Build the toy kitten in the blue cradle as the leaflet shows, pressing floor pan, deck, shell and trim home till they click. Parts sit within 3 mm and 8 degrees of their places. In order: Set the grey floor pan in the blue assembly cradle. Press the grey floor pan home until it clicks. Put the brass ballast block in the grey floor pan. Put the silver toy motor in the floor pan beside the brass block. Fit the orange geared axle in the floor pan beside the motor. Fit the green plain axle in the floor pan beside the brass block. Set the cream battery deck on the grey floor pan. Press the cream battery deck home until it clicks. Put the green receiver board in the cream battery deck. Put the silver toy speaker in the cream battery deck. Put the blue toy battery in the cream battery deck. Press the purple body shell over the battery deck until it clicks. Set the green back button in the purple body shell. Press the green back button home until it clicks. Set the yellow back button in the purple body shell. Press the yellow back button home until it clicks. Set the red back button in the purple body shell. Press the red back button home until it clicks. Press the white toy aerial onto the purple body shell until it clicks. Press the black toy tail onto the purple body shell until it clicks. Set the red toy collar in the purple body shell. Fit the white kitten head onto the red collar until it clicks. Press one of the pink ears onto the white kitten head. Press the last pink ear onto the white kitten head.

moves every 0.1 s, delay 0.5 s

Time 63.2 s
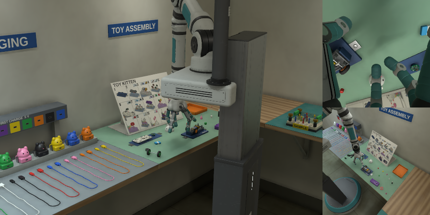C518 R519688743500600500421500562059t500432647i610464632m513518647r487518647l392465633e523524732

R467500453499494501500
R472501457499495500500
R478503464500496500500
R488508479500497501500
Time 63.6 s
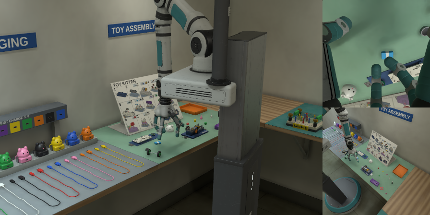C518 R504688722501600500416501554059t500432647i610464632m513518647r487518647l392465633e504524722

R496512493
R500508500
hold
hold
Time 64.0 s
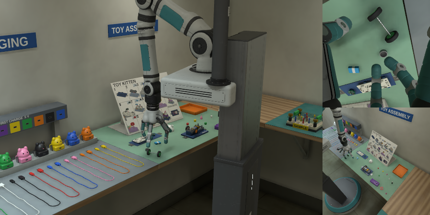C518 R489689702501600500412501547059t500432647i610464632m513518647r487518647l392465633e486525705

hold
hold
R501500501
R502500502
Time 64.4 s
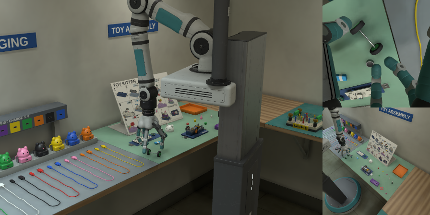C518 R486693697500600500411500545059t500432647i610464632m513518647r487518647l392465633e480529700

hold
hold
hold
R501508500
R501516500499499500500
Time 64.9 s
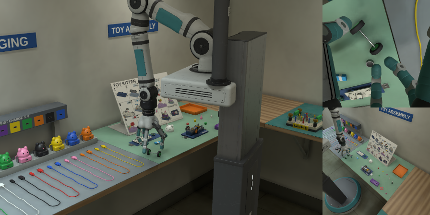C518 R486693697500600500411500545059t500432647i610464632m513518647r487518647l392465633e480529701

R501519500
R501517501500499500500
R502510501
R501503500
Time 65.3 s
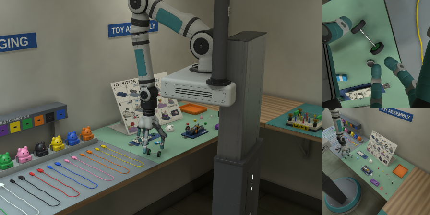C518 R486693697500600500411500545059t500432647i610464632m513518647r487518647l392465633e480529701

hold
hold
Rt500507500m499498500r501498500
hold
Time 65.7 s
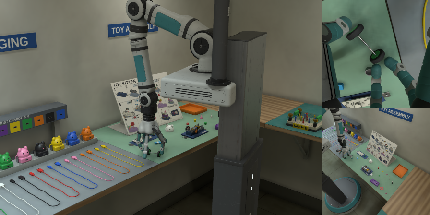C518 R486701697500600500410501544059t500432647i610464632m513518647r487518647l392465633e477536703

Rt500505500m499498500r501498500
Rm499498500r501498500
Rt500501500m499498500r501498500
hold
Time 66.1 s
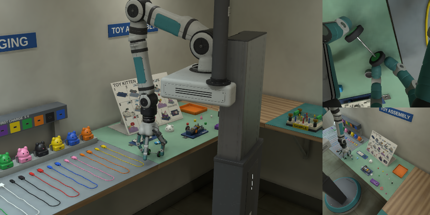C518 R486702697500600500410500543059t500432647i610464632m513518647r487518647l392465633e477537703

Rt500502499m498498500r502498500
Rt500503499
hold
Rt500503500
Rt500503501m499498500r501498500
hold
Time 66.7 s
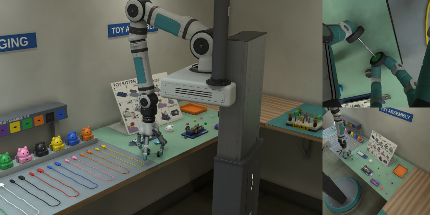C518 R486701697500600500410500543052t500438647i610464632m512516647r488516647l392465633e477537703

R501499500
R501492501
R503484503
R512479515500502500500
R522477528500505500500
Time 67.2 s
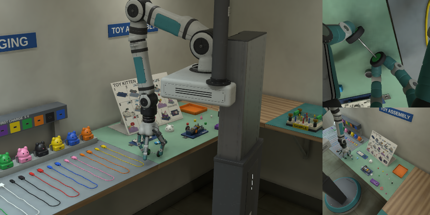C518 R486701697500600500410500543051t500439646i610464632m511516648r489516648l392465633e477537703

R531478540500507501500
R537482545500507500500
R540485546500507500500
R540487546500506500500
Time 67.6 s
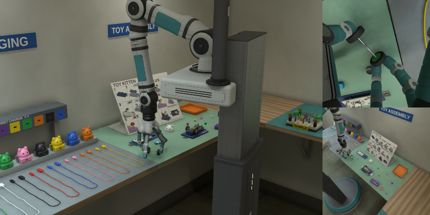C518 R487697698500600500410500544051t500439647i610464632m511516648r489516648l392465633e481532705

R538489547501505499500
R536491549501504499500
R534493551501503500500
R535496551500503500500
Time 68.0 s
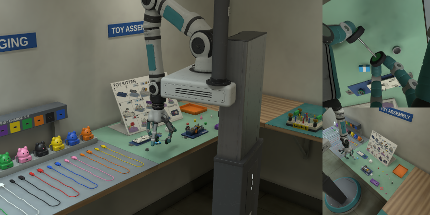C518 R499689713500600499414500551051t500439647i610464632m511516648r489516648l392465633e496525717

R535498551500503500500
R536500551500503500500
R537501551500503500500
R536502550501504499500
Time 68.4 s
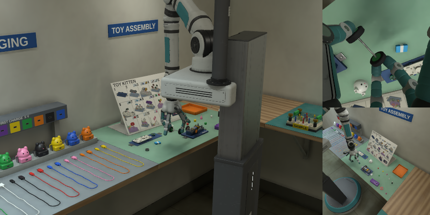C518 R516684734500600500418500558051t500439647i610464632m511516648r489516648l392465633e518520728

R532502545501504499500
R527502538501504500500
R517507523
R507512509
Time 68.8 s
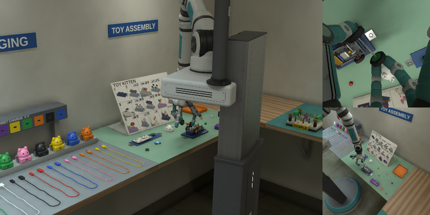C518 R531684756500600499421500562051t500439647i610464632m511516648r489516648l392465633e535522734

R501509501
hold
hold
hold
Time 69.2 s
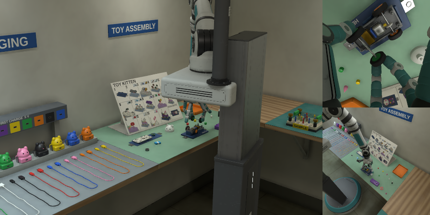C518 R546685775499600500425500566051t500439647i610464632m511516648r489516648l392465633e547527738

hold
R499499499
R499499498
hold
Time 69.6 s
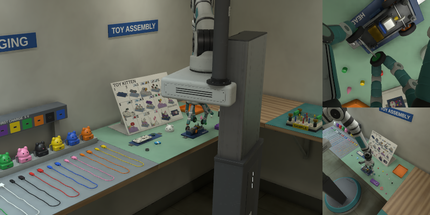C518 R548689778500600500425500566051t500439647i610464632m511516648r489516648l392465633e548531740

hold
hold
R501500498
R501502497500499500500
R501506497
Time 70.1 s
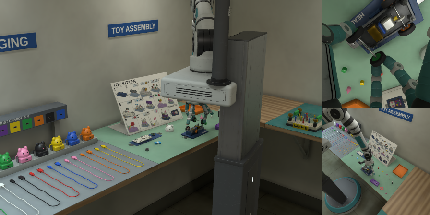C518 R547689778500600500425500566051t500439647i610464632m511516648r489516648l392465633e548531740

R500510498
R500512499
R500511499
R500510499
R500508499
R500504499
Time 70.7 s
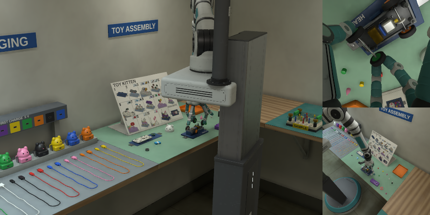C518 R548690777500600500425500566051t500439647i610464632m511516648r489516648l392465633e548532740

hold
hold
hold
Rt500492499m502502500r498502500l499500500
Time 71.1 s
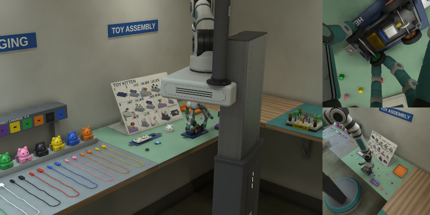C518 R548695777500600500425500566051t500439647i610464632m511516648r489516648l392465633e548537742

Rt500491499m502501500
Rt500491499m503501500
Rt500497500m502502500r498502500
Rt500501501
Rm501502500r499502500
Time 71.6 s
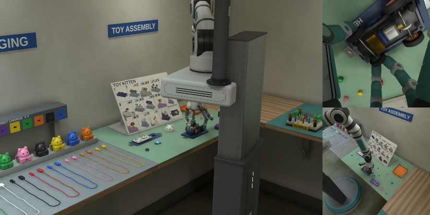C518 R547697777500600500425500566051t500439647i610464632m511516648r489516649l392465633e548538743

Rm501502500
Rt500501500l500500501
Rm500501499r500500499
Rm499500499
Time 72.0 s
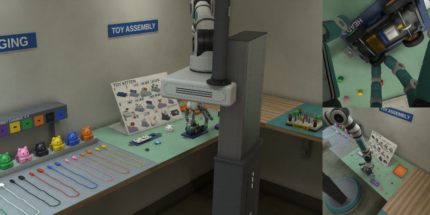C518 R547697777500600500425500566060t500430646i610464632m513517648r487518648l391466633e548538743

Rm499499499
Rm499499499r501499499
hold
R500495499
R500491499
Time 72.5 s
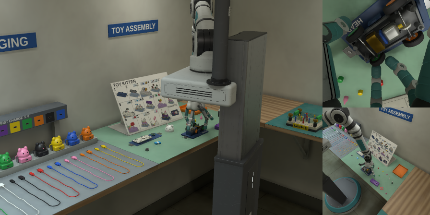C518 R547697777500600500425500566061t500432647i610464632m514519648r486519648l390465633e548538743

R500486499
R500483499
R501484499
R501488499
R500494499
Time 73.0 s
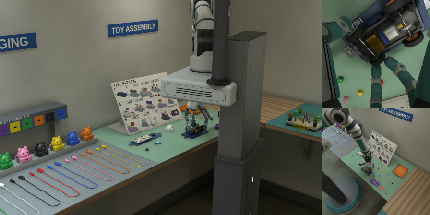C518 R547696777500600500425500566059t500432647i610464632m513518647r487518647l393466635e548537742

hold
R500499499
hold
Rt500510500m499498500r501498500
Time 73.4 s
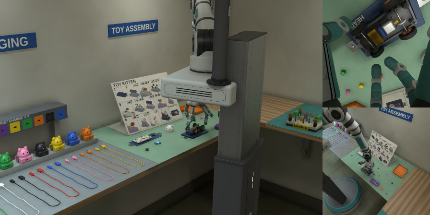C518 R548690777500600500425500566059t500432647i610464632m513518647r487518647l393466635e548532740

hold
Rt500510500
Rt500510500
Rt500509500
hold
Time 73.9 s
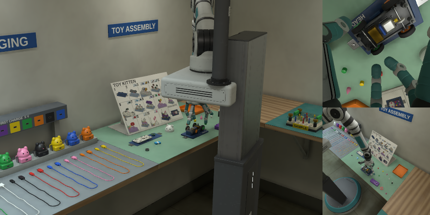C518 R548689777500600500425500566059t500432647i610464632m513518647r487518647l393466635e548531740

hold
hold
hold
hold
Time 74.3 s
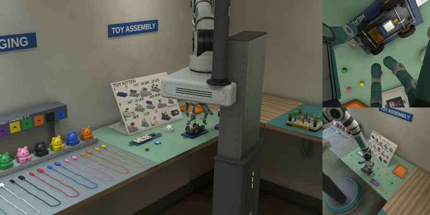C518 R548689777500600500425500566049t500444647i610464632m512516647r488517647l393466635e548531740

R497494498
R492489495
R480490489500501500500
R467495483500502500500
R457497478
R451498476
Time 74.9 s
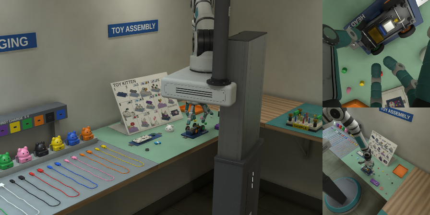C518 R548689777500600500425500566044t500450647i610464632m512516647r488516647l393466635e548531740

R449498475
R448498474
R449500473
R450501474
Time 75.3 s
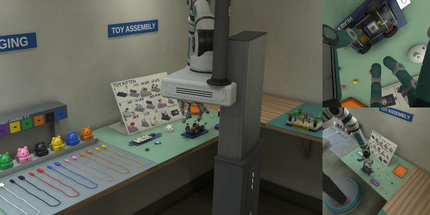C518 R539685773500600500426500567044t500450647i610464632m512516647r488516647l393466635e542527738

R450503475
R449505475
R449507476
R451508477
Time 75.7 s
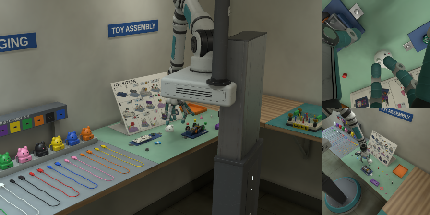C518 R517685763500600500426500567044t500450647i610464632m512516647r488516647l393466635e526525734

R457509478
R465510481
R480511489
R494512496
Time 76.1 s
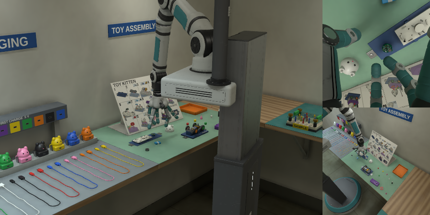C518 R494687753500600500426500567044t500450647i610464632m512516647r488516647l393466635e509526727

R501508499
R501502500
hold
hold
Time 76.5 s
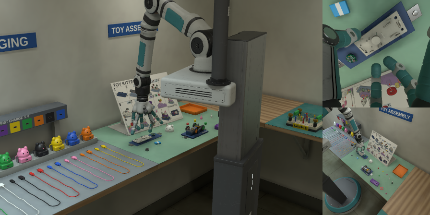C518 R475691744500600500426500567044t500450647i610464632m512516647r488516647l393466635e495531720

hold
hold
hold
R502499501
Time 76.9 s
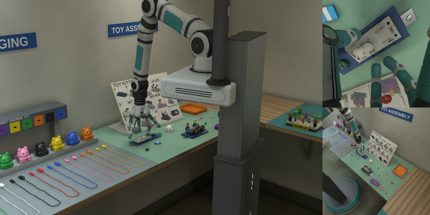C518 R473694743500600500426500567044t500450647i610464632m512516647r488516647l393466635e493534721

hold
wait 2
R500507499
R500515499
R501518499500500499500
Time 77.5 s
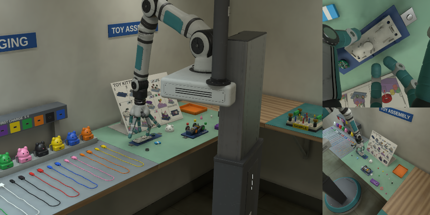C518 R473694743500600500426500567044t500450647i610464632m512516647r488516647l393466635e494534721

R501516500
R501509499
hold
hold
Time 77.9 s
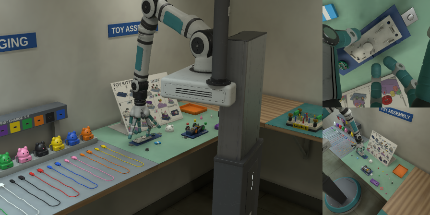C518 R473697743500600500426500567044t500450647i610464632m512516647r488516647l393466635e493535721

Rt500507500m498498500r501498500
hold
hold
Rm499498500r501498500
